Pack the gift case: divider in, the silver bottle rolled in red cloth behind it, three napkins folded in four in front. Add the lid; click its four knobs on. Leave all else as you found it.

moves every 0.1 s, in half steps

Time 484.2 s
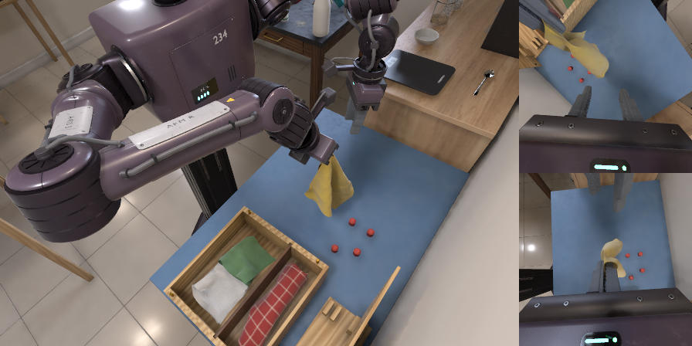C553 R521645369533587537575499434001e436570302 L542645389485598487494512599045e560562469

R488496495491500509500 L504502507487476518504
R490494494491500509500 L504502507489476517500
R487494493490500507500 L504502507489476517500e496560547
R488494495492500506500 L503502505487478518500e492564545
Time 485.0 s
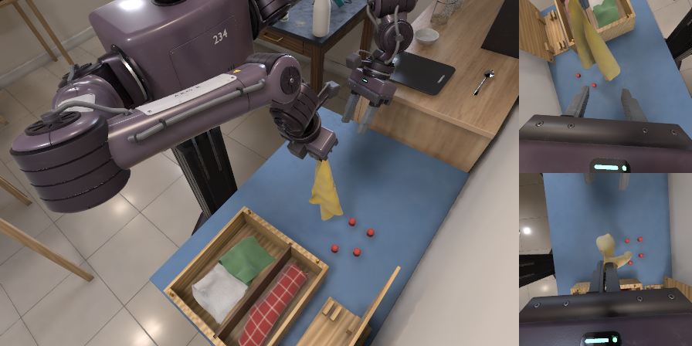C553 R518643367523594526575500434001e441563307 L543649391464585462458521588052e555586490

R491498496496500505500 L486524494490488528503
R491496496494500505500 L487524496490488528500
R492496497494500505500 L485524497488486529500
R492496497495500503500 L485524497487486527500
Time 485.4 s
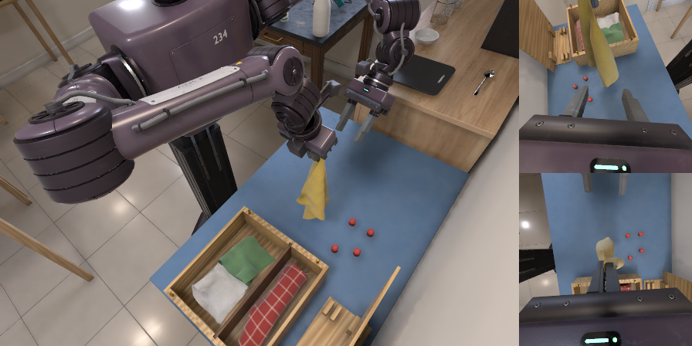C553 R517643366520596522575500434001e443561308 L540655390450572451445517582055e552592495

R492496497495500503500 L487524496489488526500
R491496496494500505500 L487524496490488528500
R491498496494500505500 L486524494490488528504e498500505
R491498496494500505500 L488524495487488527500e501496502
